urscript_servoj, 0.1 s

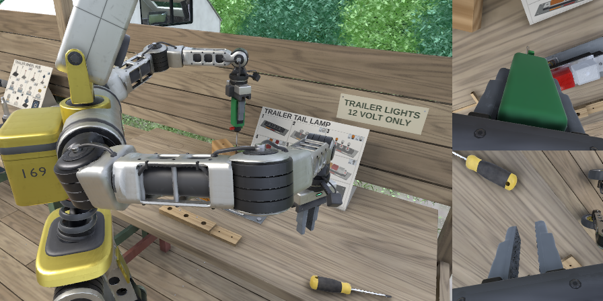R joints 105 39 -114 87 -78 77 -58, 505 -220 1004, 1 -1 -100, -98 -20 0, 19. L joints 111 48 -108 74 -75 90 30, 525 326 1094, 1 -2 -100, 10 -99 2, 42. Torso joints 469. Base. Camera 110 -746 1514, 30 85 -44, 95 -32 3
servoj([1.8254, 0.6856, -1.9847, 1.5123, -1.3694, 1.3419, -1.0075]) # right
rq_move(211) # right
servoj([1.9311, 0.8319, -1.8903, 1.2890, -1.3162, 1.5785, 0.5241]) # left
rq_move(158) # left
set_torso([0.469])
set_base([0.000, 0.000, 0.0000])

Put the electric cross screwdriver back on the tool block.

servoj([1.8251, 0.6865, -1.9849, 1.5130, -1.3698, 1.3416, -1.0078]) # right
servoj([1.9382, 0.8813, -1.9031, 1.1912, -1.3298, 1.6042, 0.3800]) # left
rq_move(252) # left
set_base([0.000, 0.000, 0.0002])
